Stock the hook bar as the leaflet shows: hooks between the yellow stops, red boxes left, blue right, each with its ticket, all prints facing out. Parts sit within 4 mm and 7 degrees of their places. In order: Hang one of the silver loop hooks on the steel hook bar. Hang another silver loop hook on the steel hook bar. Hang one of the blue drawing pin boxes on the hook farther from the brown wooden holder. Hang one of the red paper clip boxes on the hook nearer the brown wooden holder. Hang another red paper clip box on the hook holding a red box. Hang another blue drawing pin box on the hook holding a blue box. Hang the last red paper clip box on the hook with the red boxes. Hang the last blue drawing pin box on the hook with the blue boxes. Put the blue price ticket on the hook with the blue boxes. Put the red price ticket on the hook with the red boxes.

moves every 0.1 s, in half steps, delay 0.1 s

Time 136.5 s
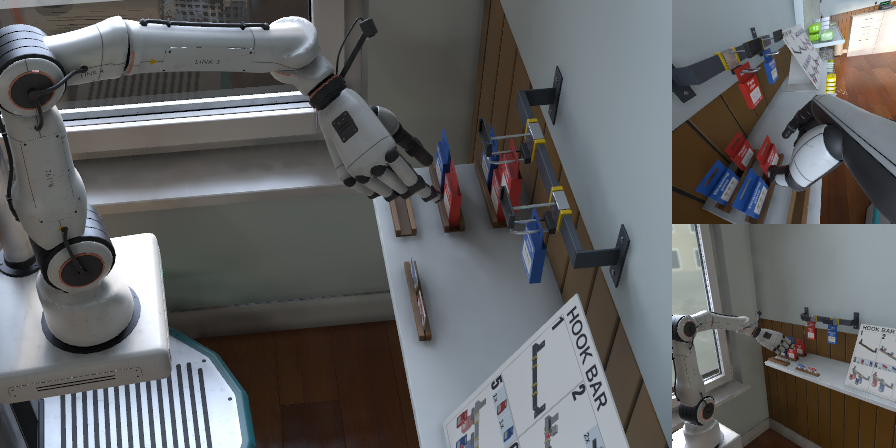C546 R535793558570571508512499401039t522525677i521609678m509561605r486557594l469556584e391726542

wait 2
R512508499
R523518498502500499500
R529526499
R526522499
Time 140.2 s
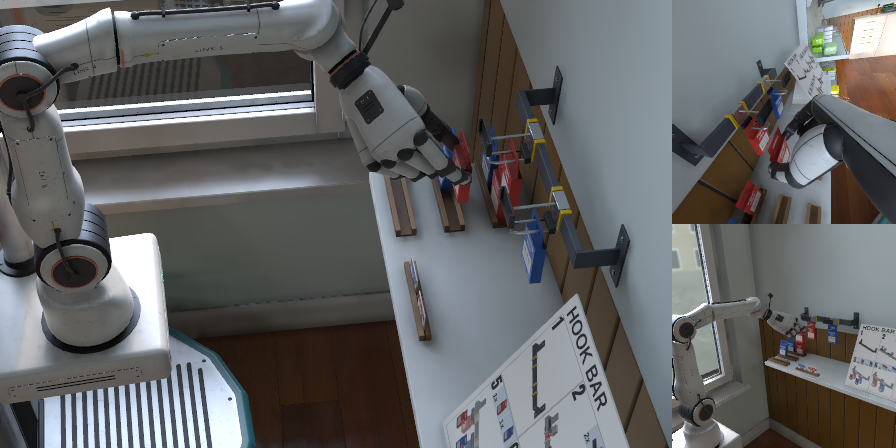C546 R544768538570571509513500401029t522531677i521601678m509563589r486560580l469560573e391726542

R508496473
hold
hold
hold
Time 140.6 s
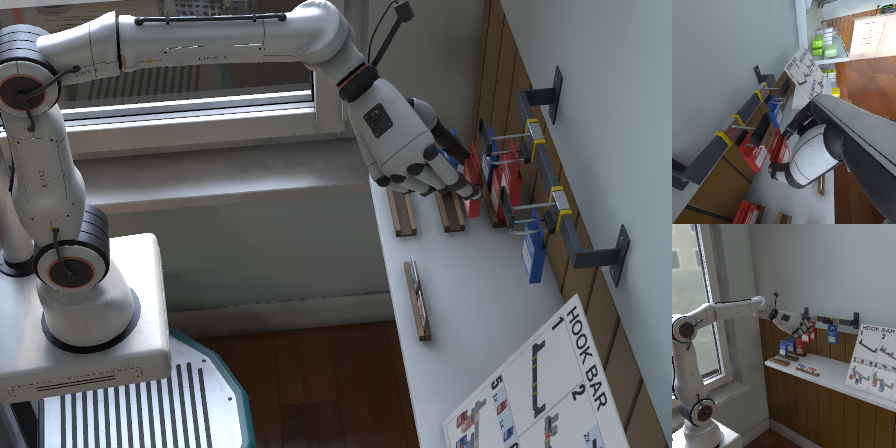C546 R547767532570571508512500401030t522531677i521601678m509564589r486560580l469560572e392726542

hold
hold
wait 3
R511498505499502498500
R520498511
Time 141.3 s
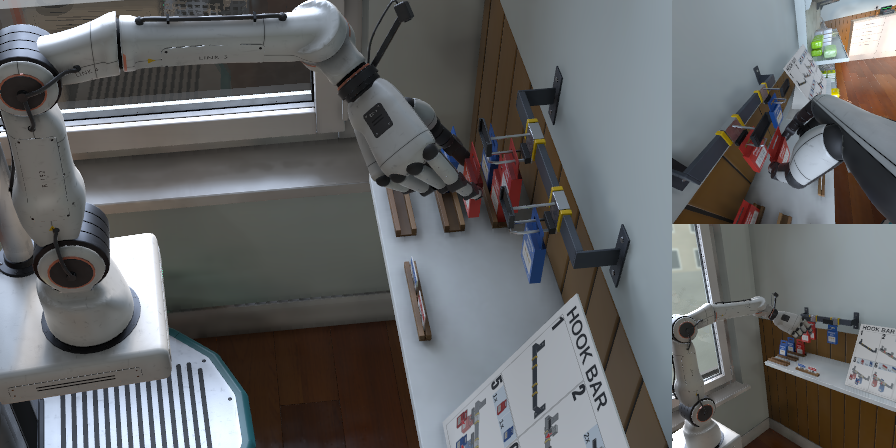C546 R547767532571570508512499401030t522531677i521601678m509564589r486560580l469560572e392726542

R523500508
R521500502
R523500501499500498500
R523500501
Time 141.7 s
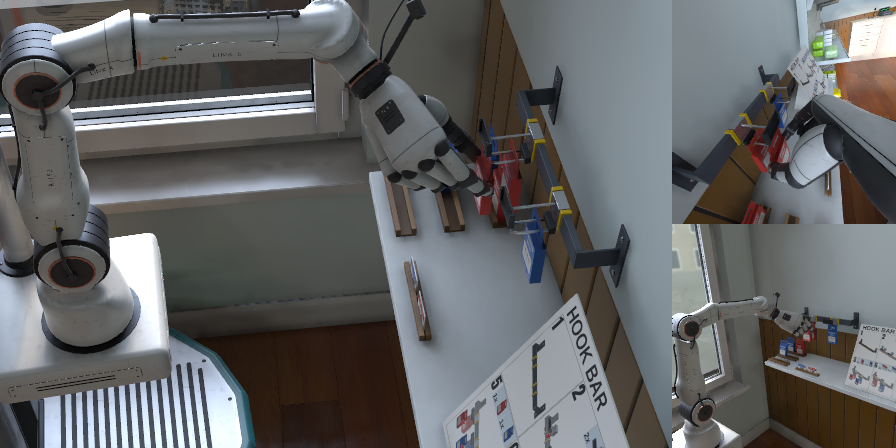C546 R551767534571570507511499401030t521531677i521601678m509564589r486560580l469560572e397727543

R524502503
R521502502
R513502501
hold
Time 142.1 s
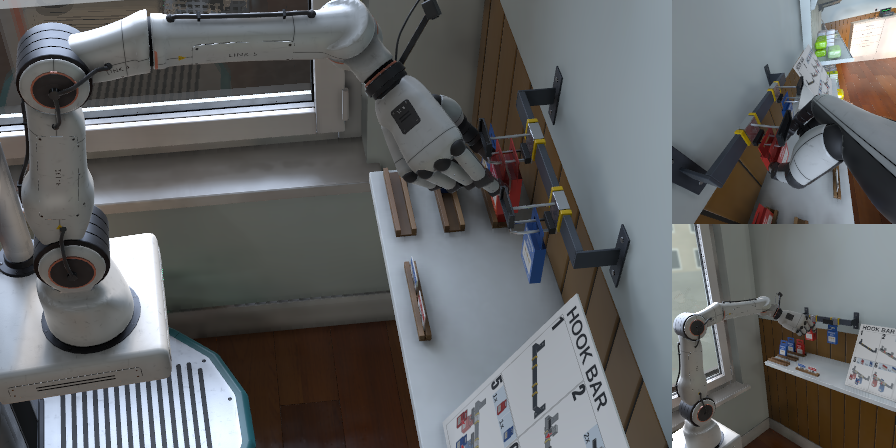C546 R557768534571570506511498401030t522531677i521601678m509564589r486560580l469560572e402727544

R499500498
hold
Rt501516497i502484497r499501499
Rt501507499i501493499
Rt500499500i500501500r500499500
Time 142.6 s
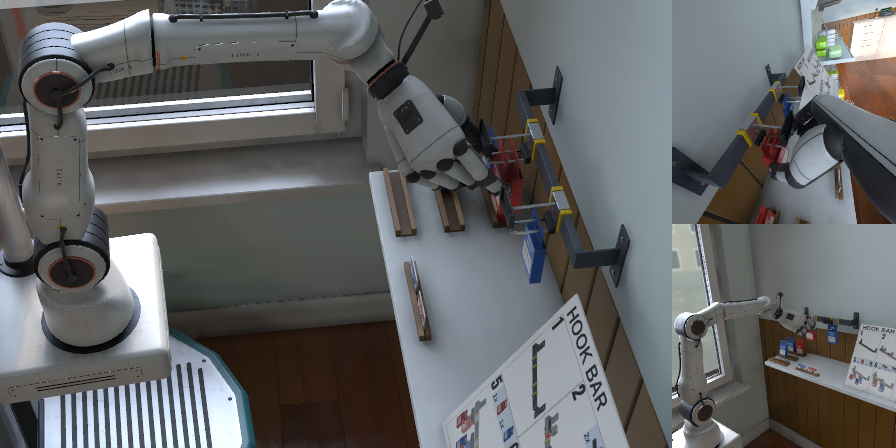C546 R557768534571570506511498401030t522531677i521601678m509564589r486560580l469560572e403727544

Ri500501500r501499500
Rt500499500i500502500
Rt500498500i500502500
Rt500496500i500503500
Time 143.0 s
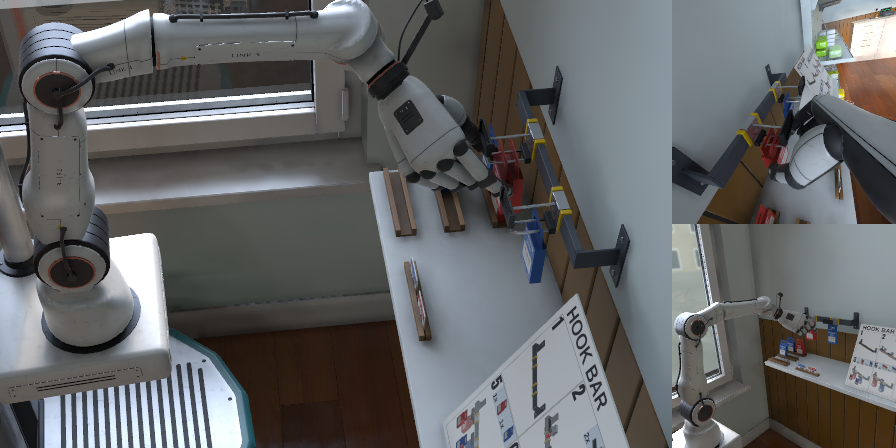C546 R557768534571570506511498401033t522529677i521603678m509564589r486560580l469560572e403727544

Rt500495500i500504500m500498507r500497504l501498505
Rt500497500m500499508r499498509l500498504
Rm500501510r499498507l501497508
R497498500m500500509l500499505
